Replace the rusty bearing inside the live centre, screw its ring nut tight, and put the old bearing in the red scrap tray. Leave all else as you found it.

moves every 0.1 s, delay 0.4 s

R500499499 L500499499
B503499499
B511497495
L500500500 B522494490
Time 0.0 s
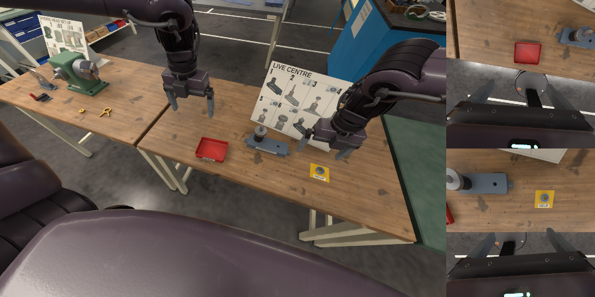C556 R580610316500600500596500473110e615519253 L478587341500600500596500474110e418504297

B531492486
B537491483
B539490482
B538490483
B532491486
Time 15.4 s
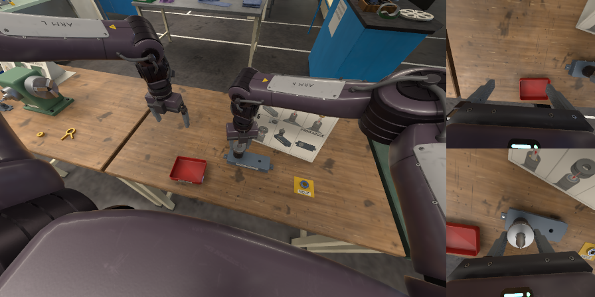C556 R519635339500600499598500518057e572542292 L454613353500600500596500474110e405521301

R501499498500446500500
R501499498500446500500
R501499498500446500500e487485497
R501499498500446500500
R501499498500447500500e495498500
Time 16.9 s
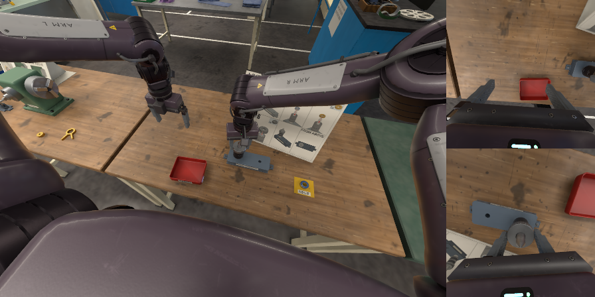C556 R519635339500600500401500485057e565527289 L454613353500600500596500474110e405521301

R501499498500447500500e496501501
R501499498500446500500e496500501
R501499498500446500500e497501501
R501499498500446500500e498503501
R501499498500446500500
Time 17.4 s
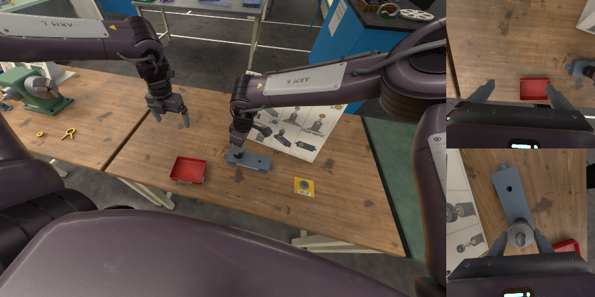C556 R519635339500600500463500407057e565527289 L454613353500600500596500474110e405521301

R501499498500446500500
R501499498500447500500
R501499499500452500500
R501499499500459500500e482489495
R501499499500476500500
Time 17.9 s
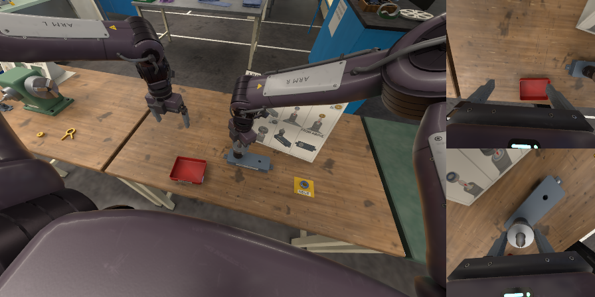C556 R519635339500600500562500421057e564525289 L454613353500600500596500474110e405521301

hold
R501499499501499500500
hold
hold
hold
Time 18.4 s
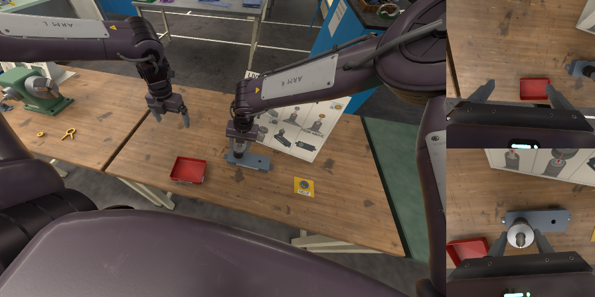C556 R520635339500600499598500479057e557519286 L454613353500600500596500474110e405521301

R501499499500500500500
R501499499500500500511
hold
hold
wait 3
R501499498500510500500
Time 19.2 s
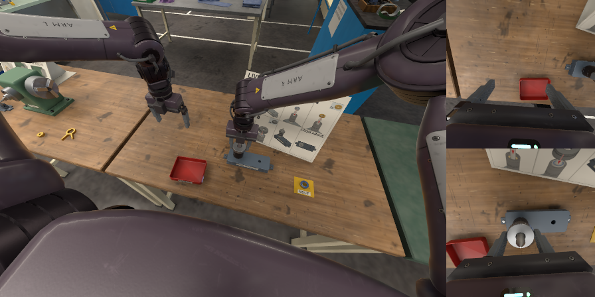C556 R519635339500600500598500479061e557519286 L454613353500600500596500474110e405521301

R501500498500527500500
R501500498500541500500
R500499499500549500500e513517507
R500499499500552500500
R501500498500553500500
R501499498500554500500
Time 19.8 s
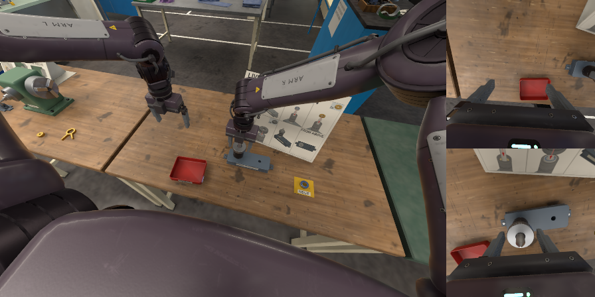C556 R520635339500600500592500461068e558520287 L454613353500600500596500474110e405521301

R501499498500554500500
R501499499500553500500
R501500499500553499500
R501500498500554499500
R500499498501554500500
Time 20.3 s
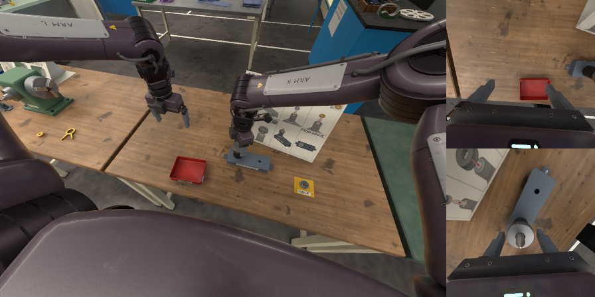C556 R519634339500600500517500401068e566528290 L454613353500600500596500474110e405521301

R500499499501553500500e504513502
R501500499500553500500
R500500498500554500500e500510502
R501499498500554500500e497501501
R501499498500553500500e498499500
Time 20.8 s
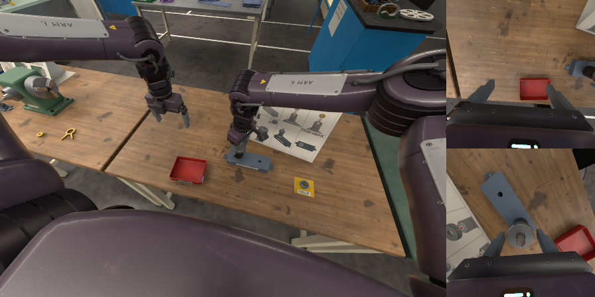C556 R519634339500600500424500435068e571537291 L454613353500600500596500474110e405521301

R500499498500553500500e497503501
R501499498500554500500e497502501
R501499499500554500500e497502501
R501499499500554500500e496501501
R501500498500554500500e497498500
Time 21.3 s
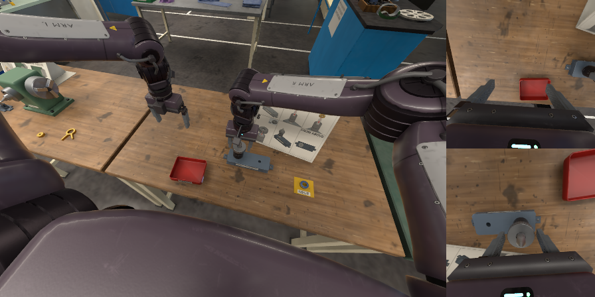C556 R519635339500600500405500532068e572540292 L454613353500600500596500474110e405521301

R501499498500554500500e496501501
R501499498500554500500e497502501
R501500499500554500500e497502501
R501500498500553500500e497503501
R500499498500553500500e497502501
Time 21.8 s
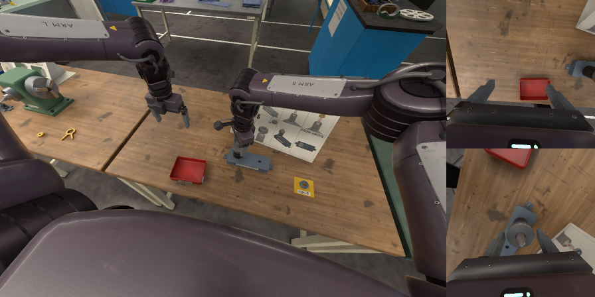C556 R519635339500600500480500598068e572540292 L454613353500600500596500474110e405521301

R500499499500554500500e496501501
R501499499500554500500e496501501
R501499498500554500500
R501499498500551500500
R501500499500546500500e502512501
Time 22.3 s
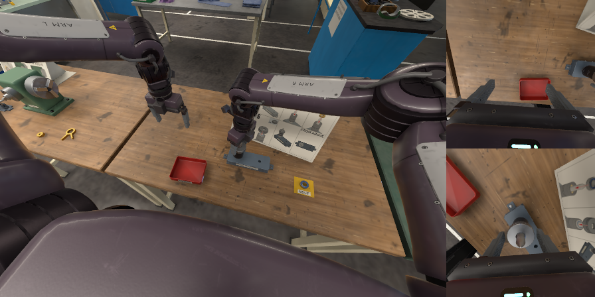C556 R519635339500600500574500567068e572540292 L454613353500600500596500474110e405521301

R501499499500533500500
R500499498500515500500
hold
hold
R501499499501499500460
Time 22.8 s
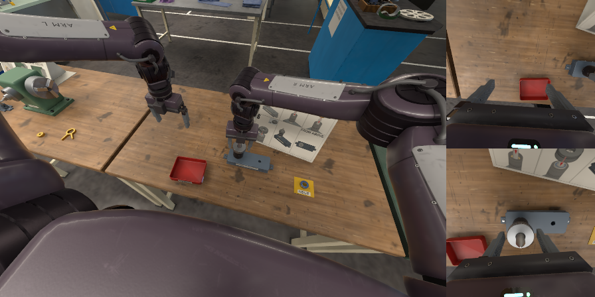C556 R520635339500600500597500475068e573544292 L454613353500600500596500474110e405521301

R501499499501499500460
R501499498500500500460
hold
R500499498500500500460
R501499498500500500490
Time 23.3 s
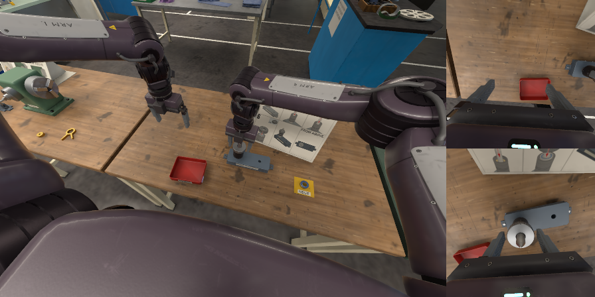C556 R519634339500600500593500463068e573545292 L454613353500600500596500474110e405521301

R501499498500490500490
R501499498500473500490
R501499498500459500500e493489500
R501499498500451500500
R501499498500448500500
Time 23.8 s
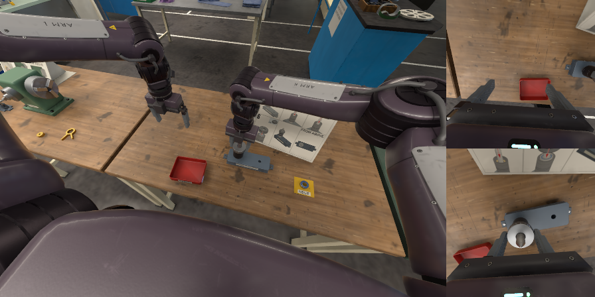C556 R519634339500600500593500462056e573545292 L454613353500600500596500474110e405521301

R501499498500447500500e491486499
R501498498500446500500
R501498498500446500500
R501498498500446500500e489486498
R501498498500446500500
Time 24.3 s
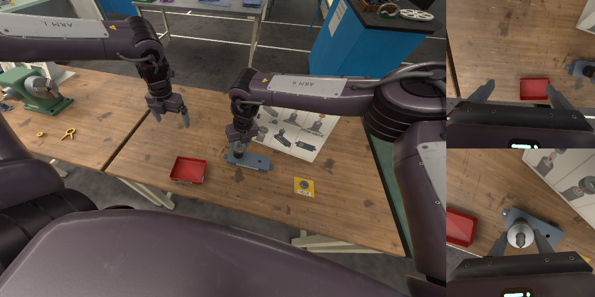C556 R519634339500600500593500538056e572539292 L454613353500600500596500474110e405521301

R501498498500446500500
R501498498500447500500
R501498498500447500500
R501498498500446500500e493496500
R501497498500446500500e497501501
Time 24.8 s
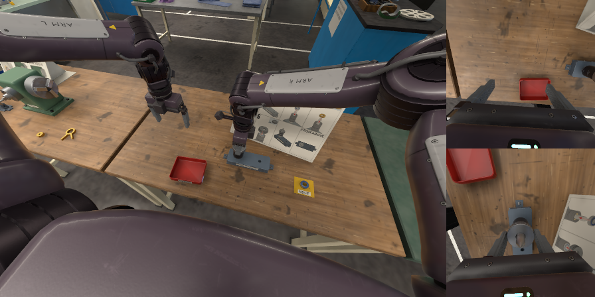C556 R519634339500600500514500599056e568531290 L454613353500600500596500474110e405521301

R501497498500446500500e498503501
R501497498500446500500e497502501
R501497498500447500500e497501501
R501497498500447500500e497501501
R501497498500446500500e497500500
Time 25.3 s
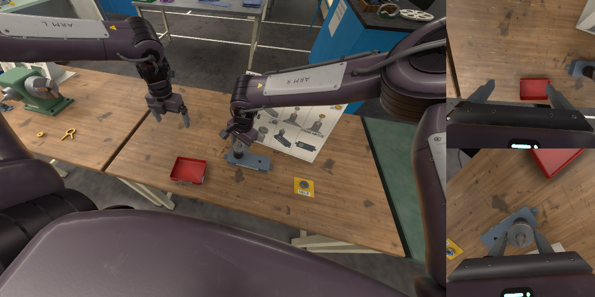C556 R519634339500600500422500562056e565526289 L454613353500600500596500474110e405521301

R501496498500446500500e498500500
R501496498500446500500e498502501
R501496498500446500500e498500500
R501496498500446500500e497500500
R501496498500446500500e497500500
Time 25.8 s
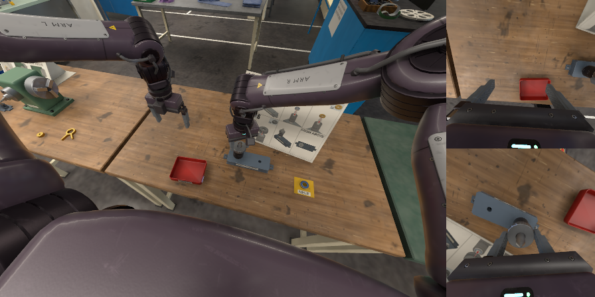C556 R519634339500600500407500465056e564526289 L454613353500600500596500474110e405521300

R501496498500447500500e498501501
R501496498500447500500e498501501
R501495498500446500500e497500500
R501495498500446500500e493494498
R501495498500446500500
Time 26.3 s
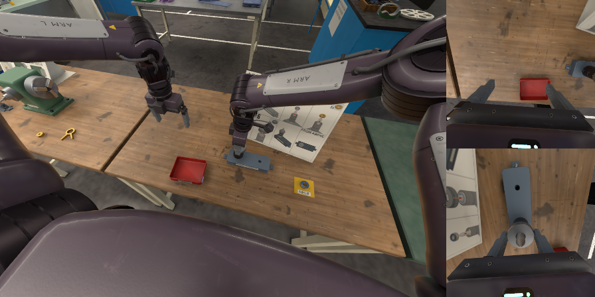C556 R519634338500600500484500401056e564526288 L454613353500600500596500474110e405521300

R501495498500449500500
R500495498500454500500e481486494
R501497498500467500500e479487494
R501499499500485500500
R501500499
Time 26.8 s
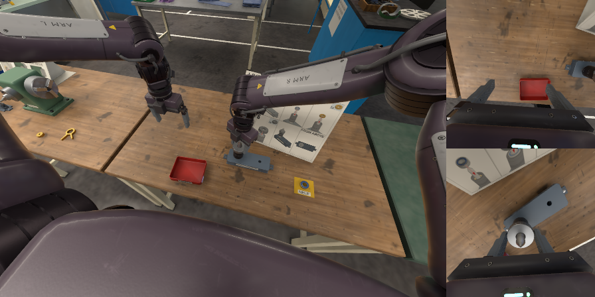C556 R519634338500600500576500436056e562523287 L454613353500600500596500474110e405521300

hold
hold
R501489498500501500500
R500478498500502500500
R501470498500505500500
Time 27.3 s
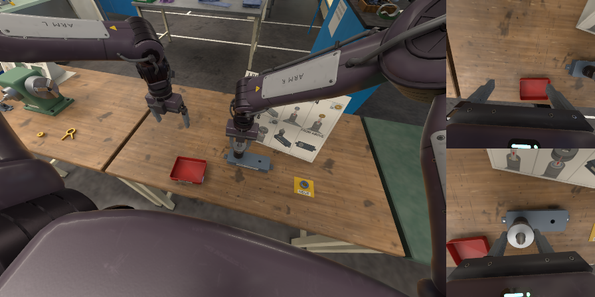C556 R520633339500600500598500480056e556517285 L454613353500600500596500474110e405521301

R504469498500508500500 L503499498500500500460
R512476495500509500500 L514499496500501500460
R523486492500510500500 L527499493500503500460
R535496488500513500500 L540500490500505500500
R545504485500516500500 L550501488500507500460e531493517
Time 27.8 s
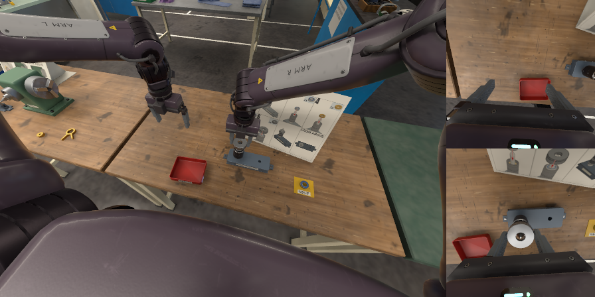C556 R520625339500600500597500476056e557513283 L454613353500600500596500474110e405521301

R548509484500517500500 L554500487501509500460e536492517
R548511484500517500500 L554500487501509500467e538495516
R547513483500517500500 L553501487500508500500e540498515
R546513483500517500500e536510492 L553500487500508500500e542499514
R546512484499517500500e544518491 L553501487500509499500e544500512
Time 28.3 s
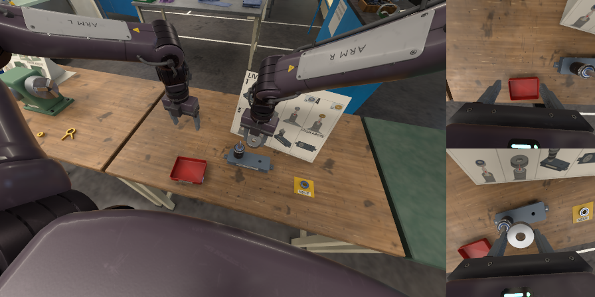C556 R534620334500600500589500454056e570507278 L470614350500600499594500467075e415519306

R548512484499518500500e549525488 L553502488500508499500
R548513483500518500500e549530484 L550506488500508500500
R547513483500517499500e546532480 L543511489500507500500
R546512484500517499500e541533477 L528514492500504499500
R546512485500518499500e536533475 L512514496500502499500
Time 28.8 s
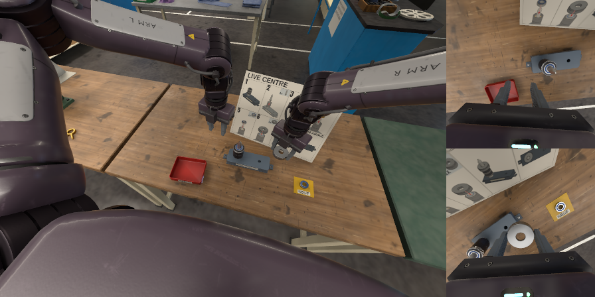C556 R560627326500600500569500427056e591511272 L500615343500600500587500451042e436517314

R545512484500517499500e529528475 L503509498
R544513484500517500500e523524475 L499503499
R543515485500517500500e519524477
R541519486500516499500
R531523489500512499500e508518490
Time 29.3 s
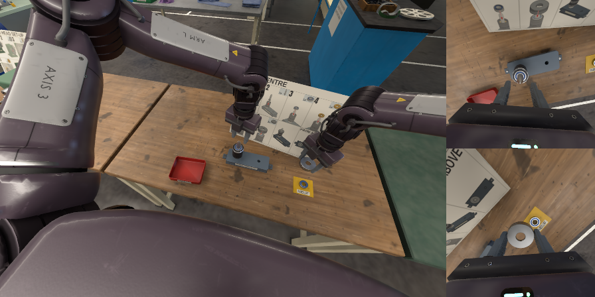C556 R586635318500600500540500408056e615529259 L518621339499600499582500443042e453520317

R518525494500507500500e505519496 L498500500
R508525497500503500500e500516505
R501525499e498512509
R498520499501500499500e497508509
R498513499
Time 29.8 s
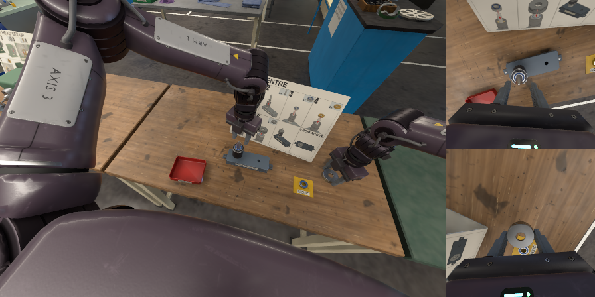C556 R609646310500600500511500401056e626541247 L519622339500600500582500442042e453521317

R499506499
hold
hold
hold
hold
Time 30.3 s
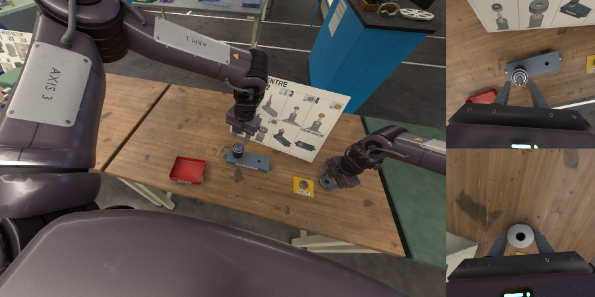C556 R611658309500600500508500400056e626546249 L519622339500600500582500443042e453521317

hold
L498500500
L497500500
hold
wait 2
L498511499
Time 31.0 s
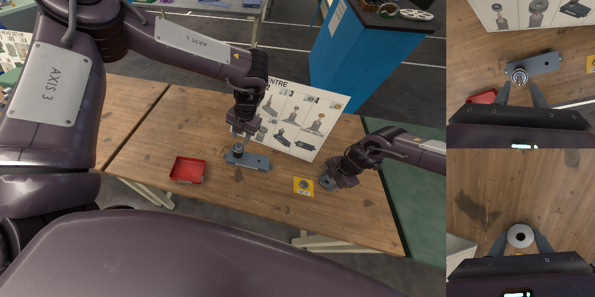C556 R612658310500600500508500400056e626547249 L519622339500600500582500442042e453521317

L497523499e503518508
L497524499e501523509
L498519500e502518506
L499511499e503510503
L500502499
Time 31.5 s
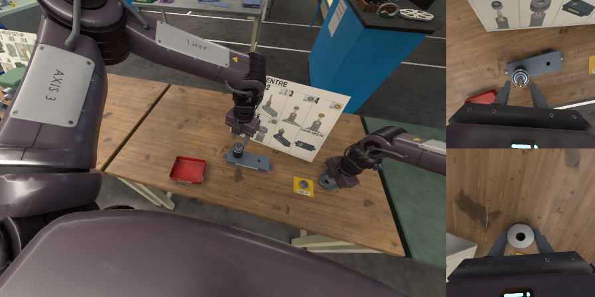C556 R612658310500600500508500400056e626547250 L518626339500600500582500442042e453522318

hold
R499501499500500500516 L499499499501500500460
L499500499500500500460
L499500499500501500460
hold
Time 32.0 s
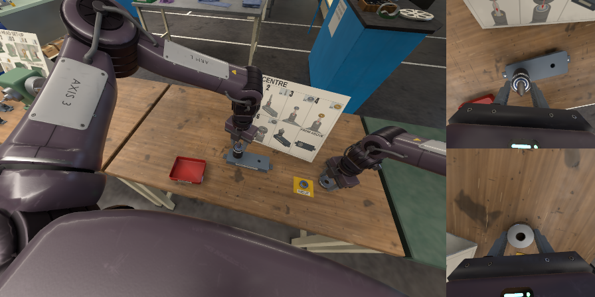C556 R612658310500600500508500400056e626547249 L518633339500600500582500443042e454529321

L499499499500500500472
hold
R498496499 L498497499
R499488499 L498490499
R498480499 L498480500
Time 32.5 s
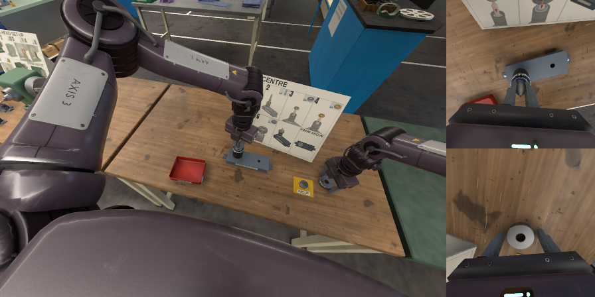C556 R612659309500600500508500400072e625547249 L518633339500600500581500442017e453529320

R491478498 L498470499
R483479497500500500488 L500465499
R471482496 L507472497
R461485495 L516483494
R460489495 L530496491e531500497
